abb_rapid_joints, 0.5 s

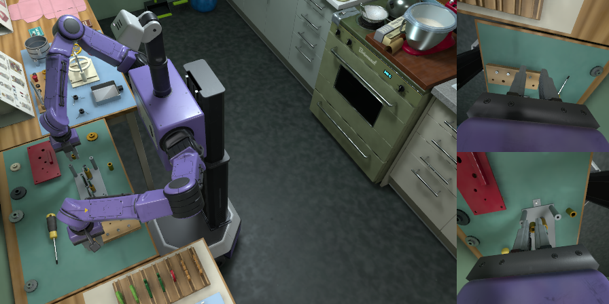R joints 137 21 47 113 -34 -70 -7, 426 -77 123, 0 -1 -100, -100 0 0, 13. L joints 159 55 17 116 -39 -84 -33, 441 330 140, 0 0 -100, 100 0 0, 29. Torso joints 736. Base. Camera 289 988 1309, -28 -54 -79, -90 44 1
T_ROB_R: MoveAbsJ [136.9,21.2,47.0,112.9,-33.5,-69.7,-6.8], vmax, fine, tool0;
T_ROB_R: g_MoveTo 13.4;
T_ROB_L: MoveAbsJ [158.6,55.4,17.3,115.7,-39.1,-83.7,-33.2], vmax, fine, tool0;
T_ROB_L: g_MoveTo 28.7;
Set_torso [736.1];
Set_base [0.0,0.0,0.0];

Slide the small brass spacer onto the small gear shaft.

T_ROB_R: MoveAbsJ [132.2,1.6,55.7,97.0,-25.2,-72.1,-0.2], vmax, fine, tool0;
T_ROB_R: g_MoveTo 0.2;
T_ROB_L: MoveAbsJ [158.6,55.5,17.4,115.7,-39.0,-83.8,-33.2], vmax, fine, tool0;
Set_base [0.2,0.0,0.0];
